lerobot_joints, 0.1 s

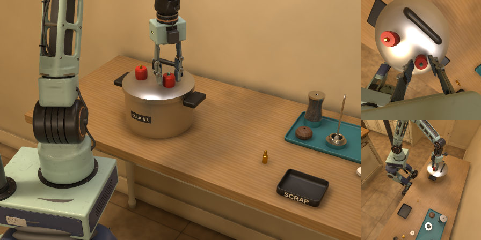R joints -10 19 -37 102 13 63 113, 459 -155 193, 0 0 -100, 59 -81 0, 48. Torso joints 301. Camera -884 -498 919, 82 19 -54, 22 -98 -1
{"j1.pos": -10.1, "j2.pos": 19.5, "j3.pos": -36.8, "j4.pos": 102.5, "j5.pos": 13.2, "j6.pos": 62.5, "j7.pos": 112.6, "grip.pos": 35, "t1.pos": 300.8}

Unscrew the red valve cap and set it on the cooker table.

{"j1.pos": -14.4, "j2.pos": 20.7, "j3.pos": -42.3, "j4.pos": 102.5, "j5.pos": 15.4, "j6.pos": 62.9, "j7.pos": 138.9, "grip.pos": 35, "t1.pos": 300.8}
